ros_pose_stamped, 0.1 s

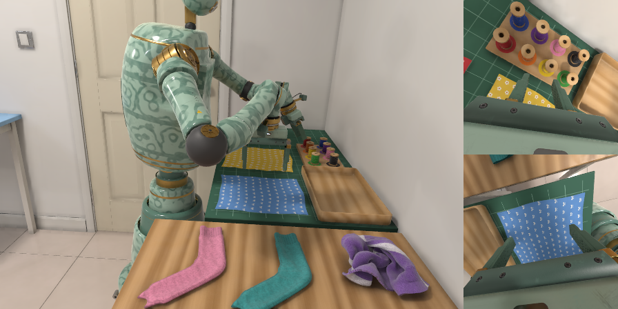R 342 -259 136, 1 0 -100, -100 0 -1, 110. L 514 158 107, 48 7 -87, 30 -95 9, 45. Base. Camera 270 -1186 521, -3 93 -36, 100 5 4
right_pose: {position: {x: 0.3421, y: -0.2585, z: 0.1360}, orientation: {x: -0.708, y: 0.706, z: -0.002, w: 0.003}}
right_gripper: {position: 0.1100}
left_pose: {position: {x: 0.5140, y: 0.1580, z: 0.1071}, orientation: {x: 0.955, y: 0.157, z: 0.252, w: 0.003}}
left_gripper: {position: 0.0455}
base: {forward: 0.0000, left: 0.0000, turn_left: 0.000}

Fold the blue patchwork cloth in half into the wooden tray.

right_pose: {position: {x: 0.3415, y: -0.2591, z: 0.1335}, orientation: {x: -0.708, y: 0.706, z: -0.002, w: 0.003}}
right_gripper: {position: 0.0700}
left_pose: {position: {x: 0.5087, y: 0.1521, z: 0.1067}, orientation: {x: 0.954, y: 0.177, z: 0.243, w: 0.004}}
left_gripper: {position: 0.0505}
base: {forward: -0.0001, left: 0.0000, turn_left: 0.000}
